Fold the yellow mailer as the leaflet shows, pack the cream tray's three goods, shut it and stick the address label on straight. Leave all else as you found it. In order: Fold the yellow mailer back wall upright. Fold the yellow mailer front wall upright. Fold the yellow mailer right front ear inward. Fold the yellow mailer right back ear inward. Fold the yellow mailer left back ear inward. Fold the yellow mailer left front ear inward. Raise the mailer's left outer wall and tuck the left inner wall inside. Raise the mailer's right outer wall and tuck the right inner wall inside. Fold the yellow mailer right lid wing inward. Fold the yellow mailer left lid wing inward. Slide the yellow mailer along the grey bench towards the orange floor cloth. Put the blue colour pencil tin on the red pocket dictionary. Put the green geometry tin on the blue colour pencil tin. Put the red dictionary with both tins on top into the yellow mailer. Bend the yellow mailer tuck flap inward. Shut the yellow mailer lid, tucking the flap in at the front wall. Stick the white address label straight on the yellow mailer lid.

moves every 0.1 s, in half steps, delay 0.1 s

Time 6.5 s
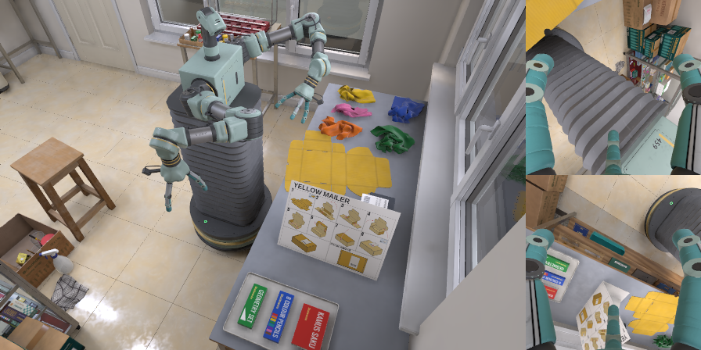C548 R424727441500600500536500593142t500418647i571541647m429541647e484679473 L526741564446569452508447415142t500582647i571459647m429459647e550682659

L533492526471424549500e470540610
L548498531475420548500e466544607
L559510540482418545500e461542602
L565520549489418543500e459540593
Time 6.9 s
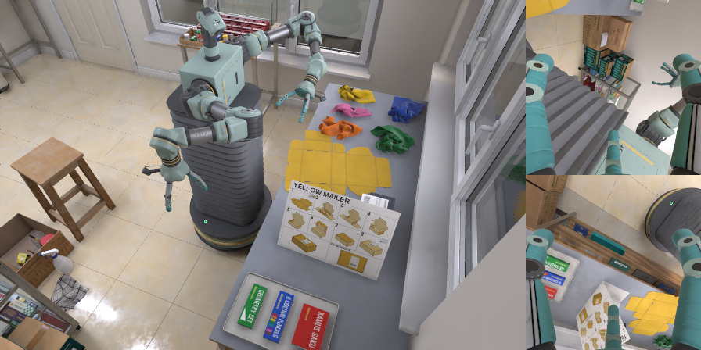C548 R424727441500600500536500593142t500418647i571541647m429541647e484679473 L531740567456546423553443437142t500582647i571459647m429459647e546687676

L567534558496420538500e454538588
L564542563502424537500e454536580
L557550568507430534500e456532570
L547550568508438530500e458528562
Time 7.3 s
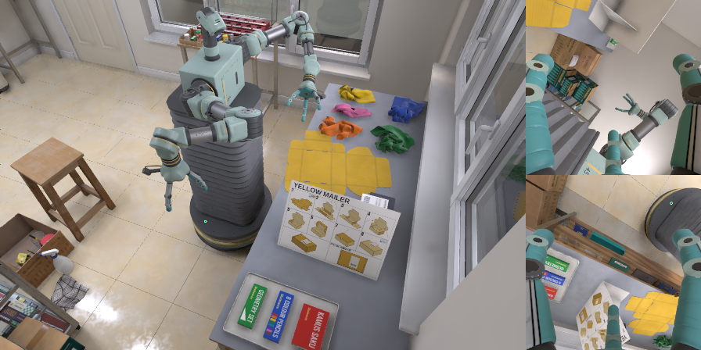C548 R424727441500600500536500593142t500418647i571541647m429541647e484679473 L543745575484537408584457468142t500582647i571459647m429459647e539693691

L536550567510446527500
L528550561511456523500
L519542553510464519500
L511530541509474514500
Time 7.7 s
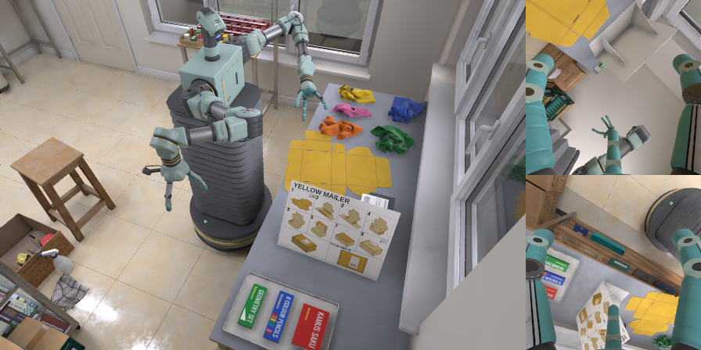C548 R424727441500600500536500593142t500418647i571541647m429541647e484679474 L549753586505541409595471492142t500582647i571459647m429459647e532697700

L506520528506482510500
L503510515
L499504506
hold
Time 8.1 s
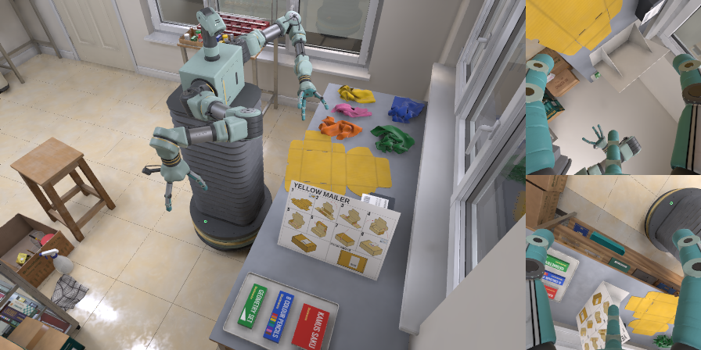C548 R424727441500600500536500593142t500418647i571541647m429541647e484679474 L551756590512544411597476501142t500582647i571459647m429459647e529698703

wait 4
L495494503
hold
hold
hold
